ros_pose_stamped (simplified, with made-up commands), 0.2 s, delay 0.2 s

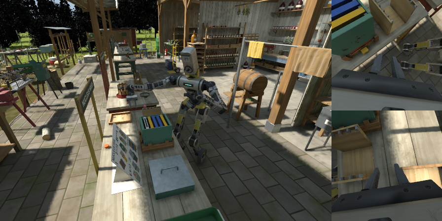R 547 -391 172, 34 44 -83, 79 -62 0, 42. L 455 151 251, 0 -58 -81, -100 0 0, 26. Base. Camera 1578 745 901, -73 -51 -46, -57 82 -1
right_pose: {position: {x: 0.5473, y: -0.3914, z: 0.1720}, orientation: {x: -0.860, y: -0.417, z: -0.263, w: 0.129}}
right_gripper: {position: 0.0419}
left_pose: {position: {x: 0.4548, y: 0.1511, z: 0.2510}, orientation: {x: 0.672, y: -0.674, z: 0.216, w: 0.217}}
left_gripper: {position: 0.0262}
base: {forward: 0.0000, left: 0.0000, turn_left: 0.000}

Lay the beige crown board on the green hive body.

right_pose: {position: {x: 0.5216, y: -0.4579, z: 0.0988}, orientation: {x: -0.869, y: -0.387, z: -0.283, w: 0.125}}
left_pose: {position: {x: 0.4548, y: 0.1511, z: 0.2509}, orientation: {x: 0.672, y: -0.674, z: 0.215, w: 0.217}}
